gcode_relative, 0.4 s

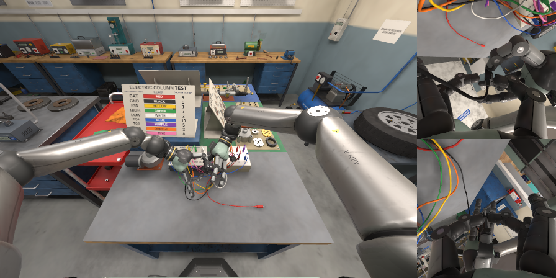R 459 6 164, -70 49 -51, -71 -50 50, 4, tips 0 -13 128, 23 78 145, 0 9 130, -23 78 145. L 461 14 175, -18 -83 -54, 71 -49 52, 22, tips 0 21 129, 23 -103 129, 0 -19 131, -23 -101 130. Base. Head 0 44. Camera 139 1 684, 72 0 -70, 0 -100 0

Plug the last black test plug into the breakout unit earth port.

T1 G91 G1 X0.0 Y0.0 Z0.0 A0.0 B0.0 C0.0 S0.0
T2 G91 G1 X-0.6 Y-0.4 Z1.2 A0.0 B-0.5 C0.0 S13.3
T2 M100 (thumb) 0.0 -4.5 0.0
T2 M100 (middle) 0.0 5.1 -0.1
T2 M100 (ring) 0.0 1.2 1.1
